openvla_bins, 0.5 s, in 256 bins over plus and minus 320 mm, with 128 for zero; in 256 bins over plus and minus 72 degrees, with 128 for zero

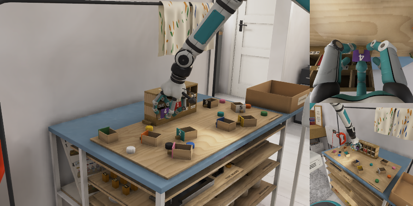R 47 32 1277, -27 81 52, -94 -33 2, 48, tips 0 -34 146, 33 -11 147, 25 33 147, 13 -17 93, -39 -13 146. Base. Camera 487, 1 -96 -30

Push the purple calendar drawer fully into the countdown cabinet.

140 133 123 118 139 124 77 128 128 128 128 128 128 128 128 128 128 128 128 128 128 128 128 128 128
